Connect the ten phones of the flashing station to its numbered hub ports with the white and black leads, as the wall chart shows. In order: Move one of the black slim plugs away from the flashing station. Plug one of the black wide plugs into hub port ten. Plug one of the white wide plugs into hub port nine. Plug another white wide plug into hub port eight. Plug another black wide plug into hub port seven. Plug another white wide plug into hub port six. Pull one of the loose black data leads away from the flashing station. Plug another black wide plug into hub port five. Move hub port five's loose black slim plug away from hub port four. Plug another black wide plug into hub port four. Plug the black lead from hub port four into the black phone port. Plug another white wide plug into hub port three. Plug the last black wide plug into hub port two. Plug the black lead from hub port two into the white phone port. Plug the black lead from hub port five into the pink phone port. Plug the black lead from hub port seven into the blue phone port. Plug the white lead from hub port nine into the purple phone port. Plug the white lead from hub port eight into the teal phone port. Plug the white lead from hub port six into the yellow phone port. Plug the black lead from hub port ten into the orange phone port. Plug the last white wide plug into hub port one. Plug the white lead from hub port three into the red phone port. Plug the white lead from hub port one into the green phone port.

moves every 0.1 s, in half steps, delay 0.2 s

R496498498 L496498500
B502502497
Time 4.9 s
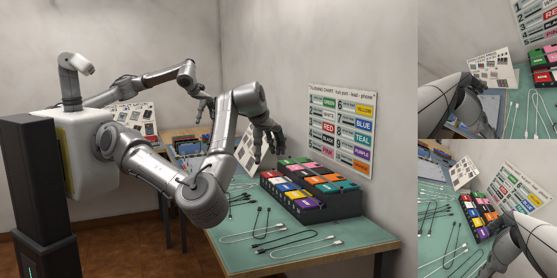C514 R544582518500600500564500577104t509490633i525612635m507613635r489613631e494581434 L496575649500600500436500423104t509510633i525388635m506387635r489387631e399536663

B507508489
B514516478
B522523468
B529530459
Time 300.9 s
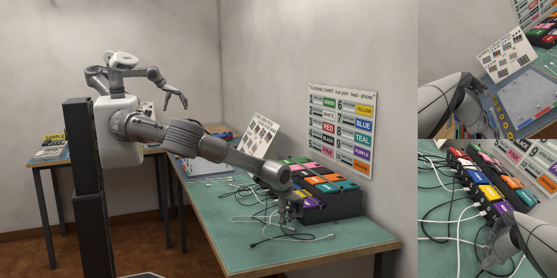C514 R564652534491599494574511566006t517535622i518567624m507547581r489543572e481558487 L448575747500600500403500475104t509510633i525388635m506387635r489387631e337523745

R498508500
R496502499500498500500
R496502499
R498502499500500500500i499502501
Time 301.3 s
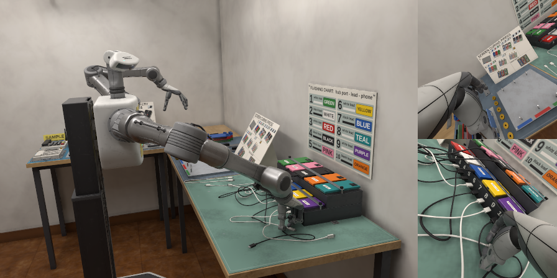C514 R565657534491599494574511567006t517535622i519566623m507547581r489543572e482561488 L448575747500600500403500475104t509510633i525388635m506387635r489387631e337523745

Rt501502500i500500501
Rt501505500i500497501
hold
Rt501505500i500496501
Rt501505500i500496501
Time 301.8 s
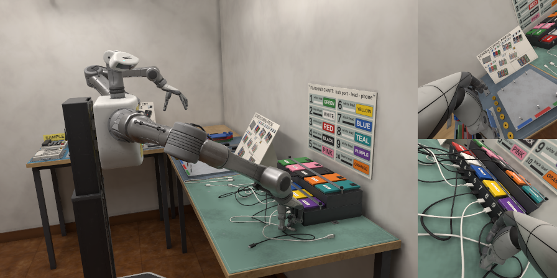C514 R564657534491599494573510567005t517536622i519565623m507547581r489543572e482561488 L448575747500600500403500475104t509510633i525388635m506387635r489387631e337523745

Rt501505500i501496501
Rt501505500i501496500
Rt500502499i500499499
Rt500505498i500496498m500500498r500500499
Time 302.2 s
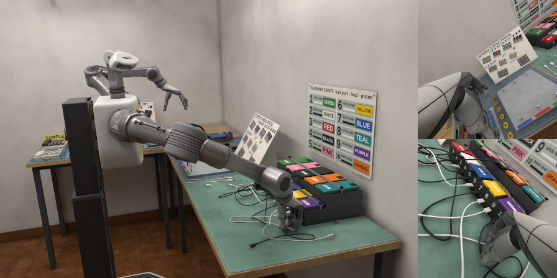C514 R564657534491599494573510567000t518542623i519560624m507547580r489543572e482561488 L448575747500600500403500475104t509510633i525388635m506387635r489387631e337523745

Rt501506498i501494498m500500496r500500497
hold
Rm500500497r500500497
Ri500495498m500500497r500500497
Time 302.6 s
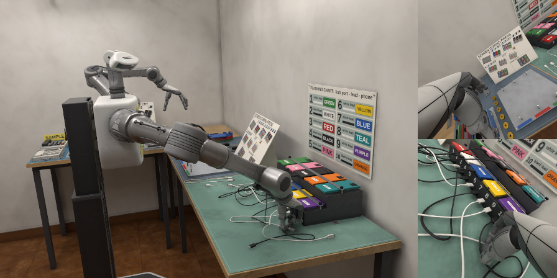C514 R564657534491599494573510567000t519544622i519559623m507547579r489543570e482561488 L448575747500600500403500475104t509510633i525388635m506387635r489387631e337523745

Rm500500497r500500497
R498498499m500500497r500501498
R500492498500502500500
R503482493500504500500e500486502 Le502498501
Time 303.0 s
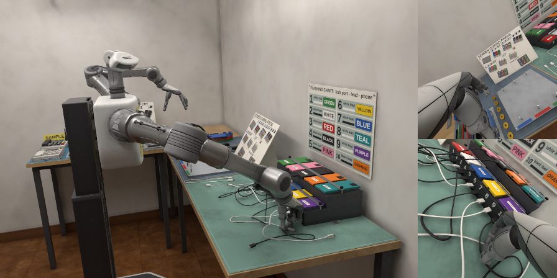C514 R564657534491599494573511567000t518544623i519558623m507548574r489543566e482561488 L448575747500600500403500475104t509510633i525388635m506387635r489387631e337523745

R510474483500510500500t501506498i501495498r500501499
R516474472500516500500t501507497i501494497m500500499r500501498
R519482458500520498500t501508497i502493497m500500498r500501497
R519490448500522498500t501509496i502492496m500500497
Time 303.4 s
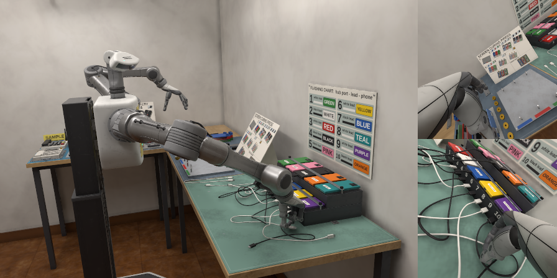C514 R566654532490599495576511564000t519544623i519558624m507548573r489545565e482558488 L448575747500600500403500475104t509510633i525388635m506387635r489387631e337523745

R518496444500522500500t501509496r500501498
R519498442501522498500t501509496m500501498r500501498
R517498442501522498500
R517498442500522498500
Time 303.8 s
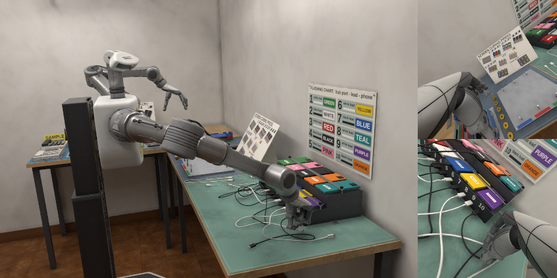C514 R570652522490599496585510552000t519545623i520558624m507548570r489546562e480558487 L448575747500600500403500475104t509510633i525388635m506387635r489387631e337523745

R517500442500522498500
R516500445500522498500
R513506458500516498500
R508516471498510499500
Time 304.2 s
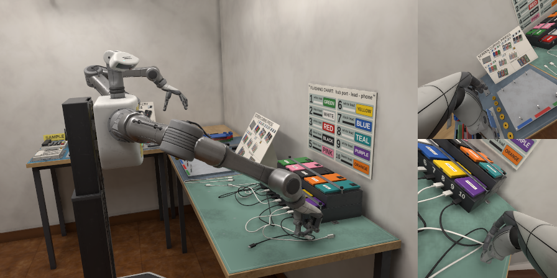C514 R574652510491600499592509537000t519545623i520558624m507549569r489547561e480559486 L448575747500600500403500475104t509510633i525388635m506387635r489387631e337523745

R503520485498506499500e510508508
R499516496
R498508500
hold
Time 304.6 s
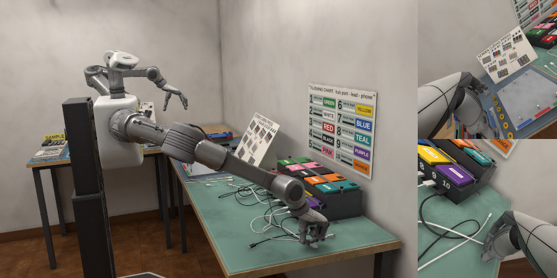C514 R576656503491600500595509528000t519545623i520558624m507549569r489547561e481560487 L448575747500600500403500475104t509510633i525388635m506387635r489387631e337523745

hold
hold
hold
Rt501507497i501493497
Rt500500498i500499498m500499504r500498504
